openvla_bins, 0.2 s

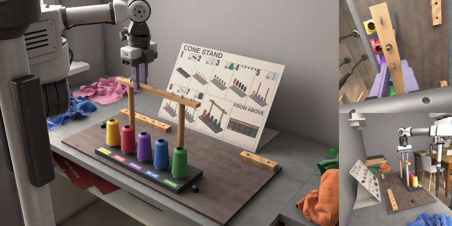R -90 -89 1191, -1 90 43, 64 -32 70, 22. Base. Camera 687, 1 -90 -43

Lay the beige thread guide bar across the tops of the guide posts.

128 128 128 128 128 128 76 128 128 128
